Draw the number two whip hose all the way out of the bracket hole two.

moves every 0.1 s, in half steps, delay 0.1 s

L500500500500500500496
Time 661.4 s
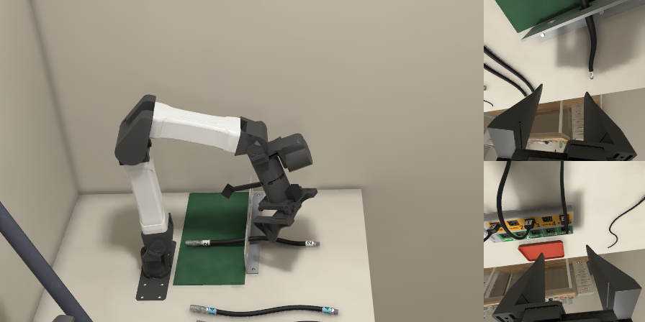C536 R489789431546589505488501599075 L501793586532593482548500587075

L509500507500494498500
L525502516498482496496
L543502530499470492500
L564502546497458490495
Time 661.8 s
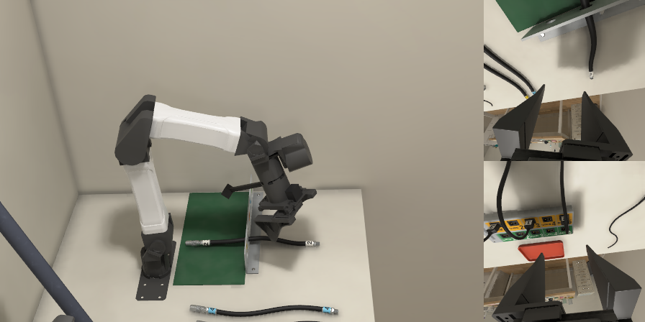C536 R489789431546589505488501599075 L502793586533593483545501589067

L579502554497450486500
L589500557498446482493
L587512553500444480500
L582532548500444482495
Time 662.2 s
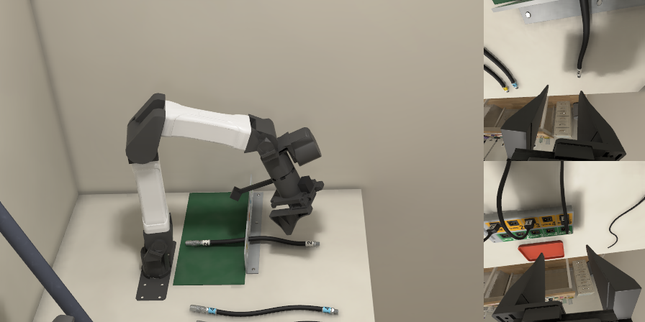C536 R489789431546589505488501599075 L511795593540591489525500597055

L568552541500448484500
L553564531499454486500
L532562523499464490500
L517548516
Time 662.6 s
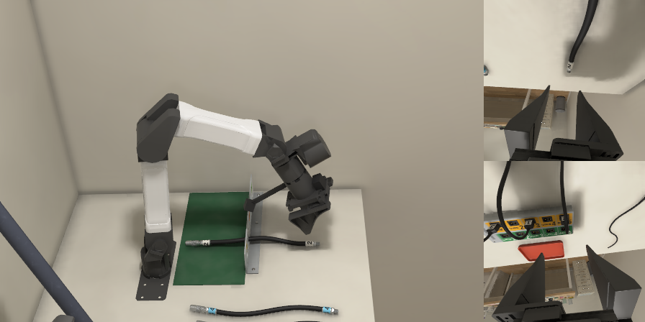C536 R489789431546589505488501599075 L518801597546589498506500600050

hold
hold
L509512509498492496494
L505530511494490503500
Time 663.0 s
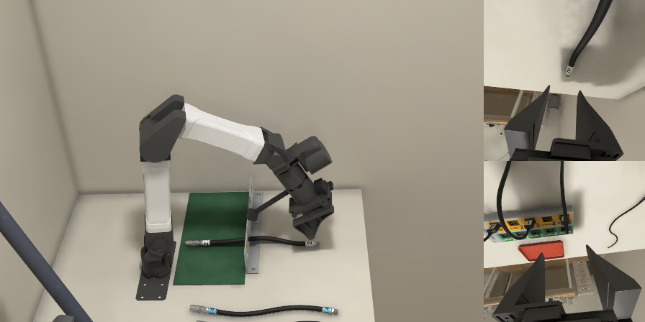C536 R489789431546589505488501599075 L520803598549587500501500600044

L503552512489486511495
L503572512487484515500
L501584510487486513497
L506574505489490507500
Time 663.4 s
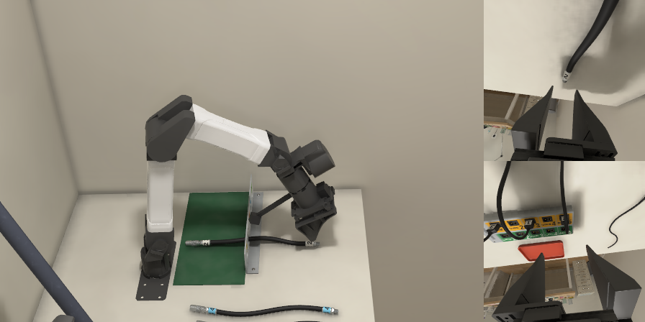C536 R489789431546589505488501599075 L520811600543590499495504600036

L506560503
L506544501
hold
hold
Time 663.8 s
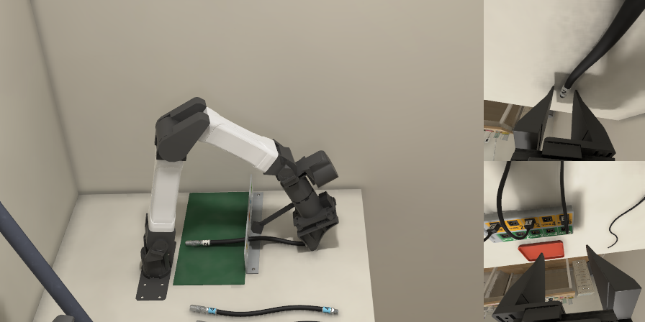C536 R489789431546589505488501599075 L520816600542591498494506600036

L504520502498496500464
hold
L504520502
hold
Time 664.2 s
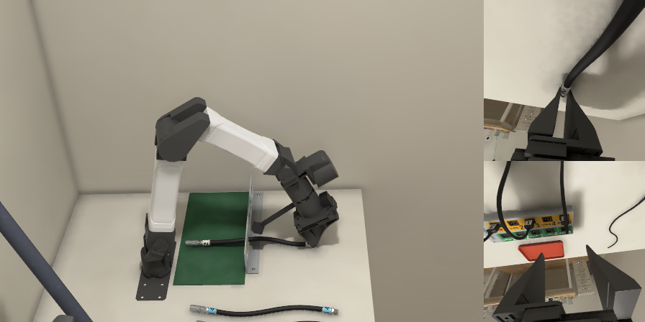C536 R489789431546589505488501599075 L521816600543590497494506600012

L498520502498498502500
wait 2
L514506499498500500500
L532492497498504498500
L561476496498506496500
L587462494499508492500
L605462492499508488500
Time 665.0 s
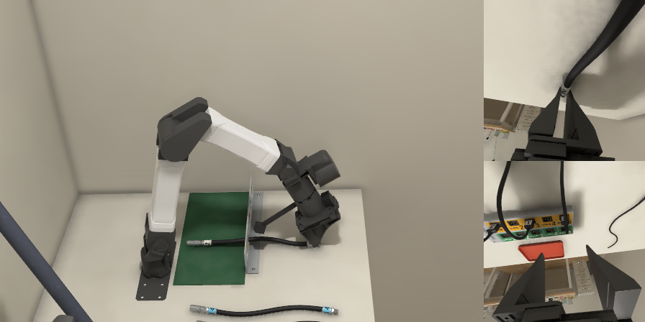C536 R489789431546589505488501599075 L524815599543590497495506600012

L610472488499508488500
L608490482499506492500
L606504482499504494500
L604508482499502494500
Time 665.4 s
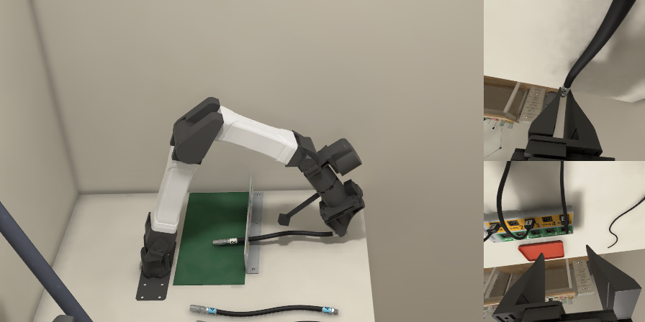C536 R489789431546589505488501599075 L542809600551586496497506600012

L606506484497500494500
L610502484499500492500
L610500484499498490500
L600502483499498492500
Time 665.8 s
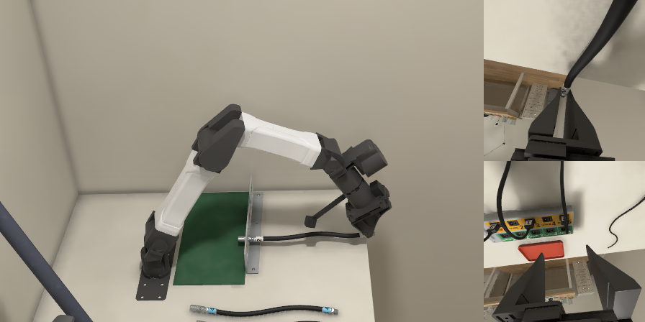C536 R489789431546589505488501599075 L558809598555583496499506600012

L580508484498498496500
L551512487
hold
hold
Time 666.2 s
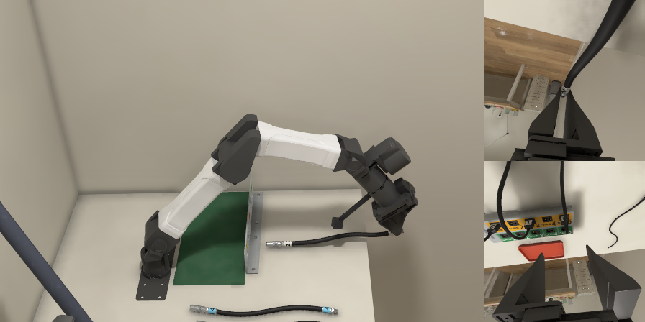C536 R489789431546589505488501599075 L571808597560580495499506600012

L496514496499498506500
hold
hold
L494510483500512504500
L487506469500526504500
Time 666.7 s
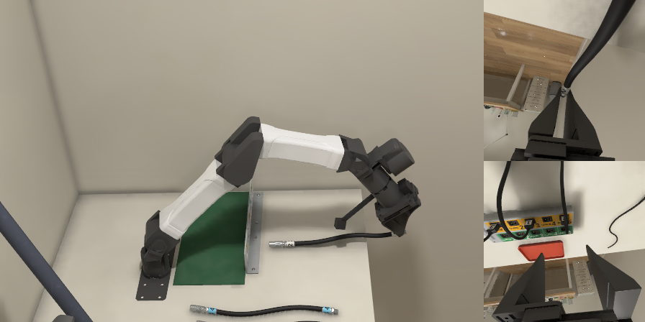C536 R489789431546589505488501599075 L571808597559580495499507600012

L478504454502542504500
L471500441501554506500
L464496434501562506500
L458490432501566506500
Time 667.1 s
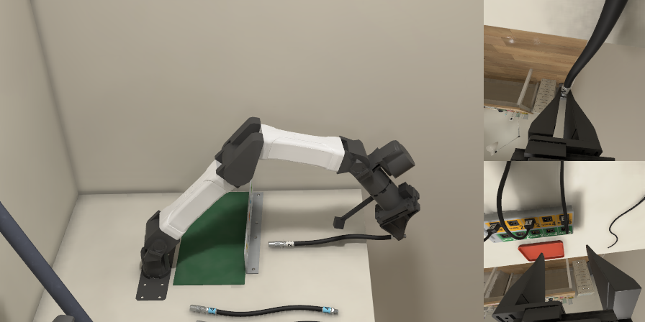C536 R489789431546589505488501599075 L569809592556581486516506599012

L452486433502566504500
L444484436502566502500
L430482437502566500500
L420476438502568498500
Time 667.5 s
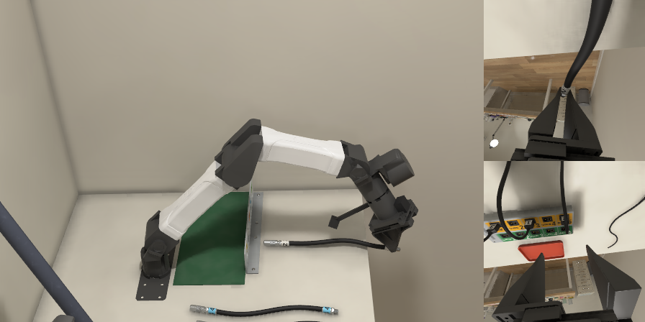C536 R489789431546589505488501599075 L563811584547584472542506591012

L411472439503568494500
L405474439503568494500
L397482442503566494500
L396492448502562498500
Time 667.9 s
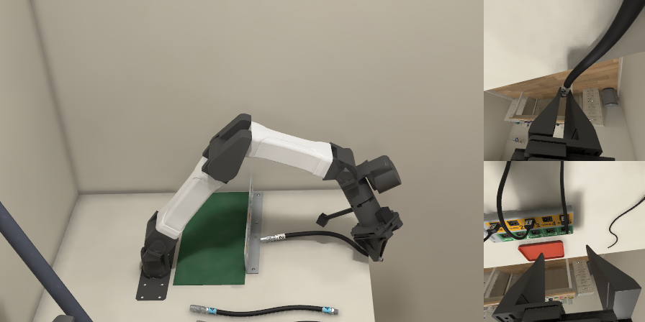C536 R489789431546589505488501599075 L551809576539583460567504574012

L410512457502552498500
L431530469502540500500
L454538482502528498500
L481534490500518496500
